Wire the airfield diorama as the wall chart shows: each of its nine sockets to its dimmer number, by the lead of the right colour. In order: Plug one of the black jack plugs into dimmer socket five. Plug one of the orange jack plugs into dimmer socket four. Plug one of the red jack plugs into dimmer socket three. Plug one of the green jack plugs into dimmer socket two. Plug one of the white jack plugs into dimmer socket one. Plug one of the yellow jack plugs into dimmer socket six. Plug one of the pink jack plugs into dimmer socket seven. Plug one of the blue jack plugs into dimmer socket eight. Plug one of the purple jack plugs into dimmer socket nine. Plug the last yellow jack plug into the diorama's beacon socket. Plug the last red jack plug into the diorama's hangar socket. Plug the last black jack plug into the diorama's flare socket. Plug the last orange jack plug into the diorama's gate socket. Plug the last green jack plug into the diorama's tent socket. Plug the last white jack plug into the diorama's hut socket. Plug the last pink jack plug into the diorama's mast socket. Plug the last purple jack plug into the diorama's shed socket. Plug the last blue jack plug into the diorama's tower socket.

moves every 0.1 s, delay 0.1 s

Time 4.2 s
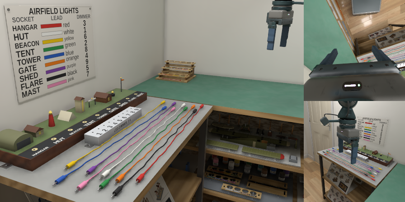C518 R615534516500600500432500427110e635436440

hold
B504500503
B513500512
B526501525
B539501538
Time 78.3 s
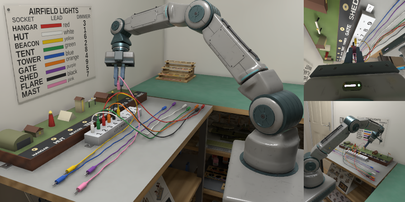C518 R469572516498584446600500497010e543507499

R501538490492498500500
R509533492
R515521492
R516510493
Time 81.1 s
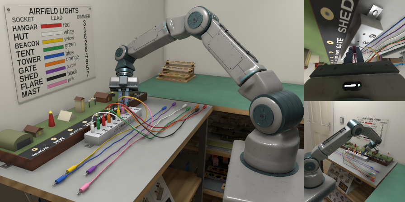C518 R474593511499579438600500500010e543512505

R500512499
R499500500
hold
hold
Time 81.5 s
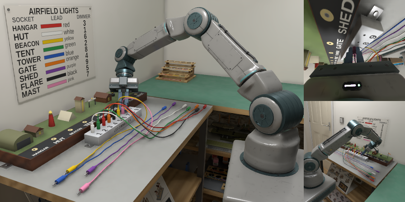C518 R474593511500579438600500500010e543513505

hold
hold
hold
R500499499500500500510
hold
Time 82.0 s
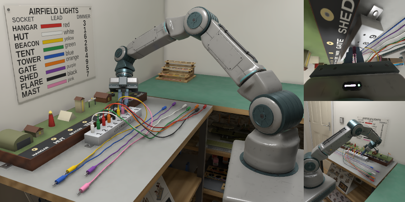C518 R474593511500579439600500500010e543513505

hold
hold
R500495503
R500480508
R501469513503501500500
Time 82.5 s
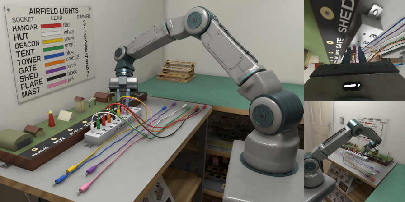C518 R473593511500579439600500500020e543512505

R503466515511503500500
R506470515519506499500
R511473514524507498500
R516480515526507498500
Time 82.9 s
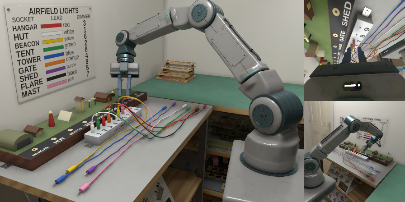C518 R475580517498587451600500495020e546504499

R522488515526507497500
R527496515525507496500
R528501514525507496500
R527504514526507495500
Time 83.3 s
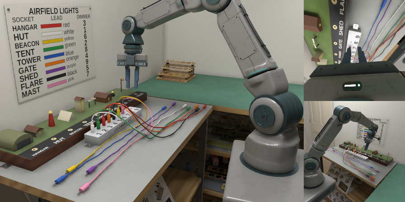C518 R483574523498599486599500484020e554490484

R527505513526508494500
R527508513525508493500
R526511513525508493500
R524515511525507492500
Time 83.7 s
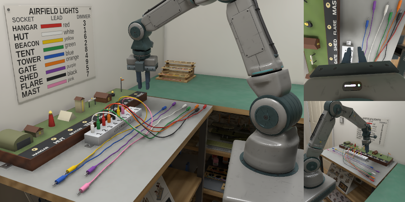C518 R495576529506597522596500473020e558483471

R521518509525507491500
R519520509524507490500
R517523508524508490500
R515524507523507490500
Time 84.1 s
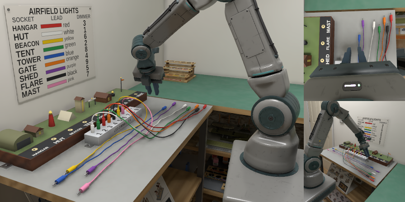C518 R504583533521583553593500463020e553484465

R513524506519506491500
R510520505513504493500
R506512502
R502504500502501499500
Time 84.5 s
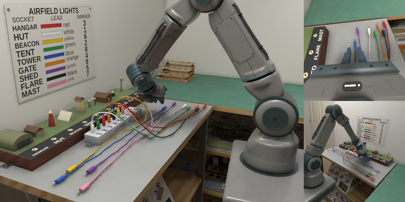C518 R509592536535563570590500456020e540490464

hold
R499500500500500500500
hold
hold
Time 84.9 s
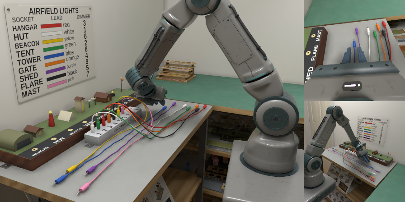C518 R510593536536561571589500455020e538491464

R505504509
R509508518500501500500
R511512521500502500500
R509513518500502500500
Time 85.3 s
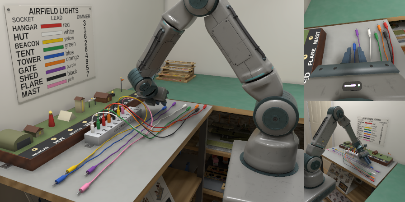C518 R512596540536561570589500454020e538492466

R506514512
R504513507
R502509503
R501505501
